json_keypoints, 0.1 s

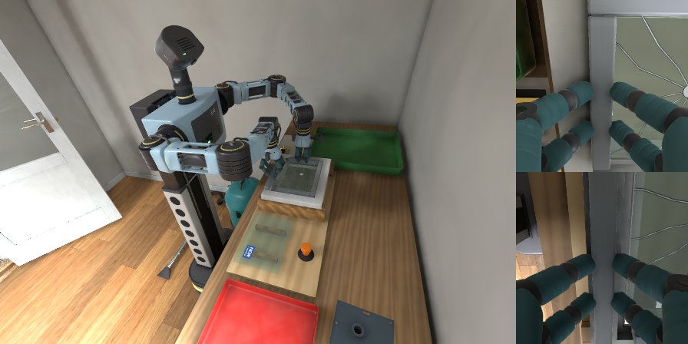R 345 51 119, 0 -1 -100, 100 0 0, 11, tips 18 -12 130, 19 15 131, -19 15 131, -19 -13 130. L 450 185 109, 0 0 -100, -1 -100 0, 11, tips 19 13 130, 19 -14 130, -19 -14 130, -19 13 131. Base. Camera 623 -715 756, -33 72 -61, 94 33 -11
{"right": {"points": [344.5, 52.0, 238.7, 329.3, 51.1, 118.6, 360.3, 50.9, 118.7], "thumb": [18.5, -12.3, 130.3], "index": [18.6, 14.9, 130.9], "middle": [-18.6, 14.7, 130.9], "ring": [-18.6, -12.6, 130.4]}, "left": {"points": [450.3, 185.4, 228.5, 450.1, 169.6, 108.5, 450.4, 200.8, 108.5], "thumb": [18.6, 13.4, 130.4], "index": [18.6, -14.0, 130.4], "middle": [-18.6, -14.1, 130.3], "ring": [-18.6, 13.5, 130.8]}, "base": [0.0, 0.0, 0.000]}

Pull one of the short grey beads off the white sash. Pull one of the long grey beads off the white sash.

{"right": {"points": [345.4, 51.9, 229.8, 334.9, 50.5, 109.8, 355.3, 50.4, 109.7], "thumb": [18.5, 11.3, 117.3], "index": [18.6, -20.5, 109.3], "middle": [-18.6, -20.5, 109.3], "ring": [-18.6, 20.1, 109.3]}, "left": {"points": [450.2, 185.3, 234.9, 450.1, 174.8, 114.9, 450.3, 194.8, 114.9], "thumb": [18.5, -9.7, 118.4], "index": [18.6, 19.6, 110.3], "middle": [-18.6, 18.1, 111.1], "ring": [-18.6, -20.7, 109.4]}, "base": [-0.2, 0.1, 0.000]}
